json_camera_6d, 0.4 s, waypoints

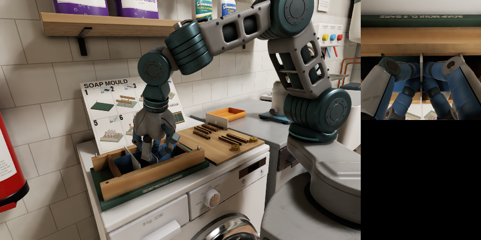R -80 100 544, -13 83 55, -96 -24 13, 2, tips 0 -10 157, 11 0 157, 0 12 157, -10 0 157. Base. Camera 327, -7 -95 -30
{"arm": {"position": [-0.080, 0.100, 0.544], "rotation": [-0.239, 0.510, -0.826, -0.963, -0.236, 0.133], "gripper": 0.002, "thumb": [0.000, -0.010, 0.157], "index": [0.011, 0.000, 0.157], "middle": [0.000, 0.012, 0.157], "ring": [-0.010, 0.000, 0.157]}, "base": [0.000, 0.000, 0.000]}

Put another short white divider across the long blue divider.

{"arm": {"position": [-0.080, 0.101, 0.544], "rotation": [-0.237, 0.510, -0.827, -0.963, -0.234, 0.131], "gripper": 0.012, "thumb": [0.000, -0.016, 0.156], "index": [0.018, 0.000, 0.156], "middle": [0.000, 0.018, 0.156], "ring": [-0.016, 0.000, 0.156]}, "base": [0.000, 0.000, 0.000]}
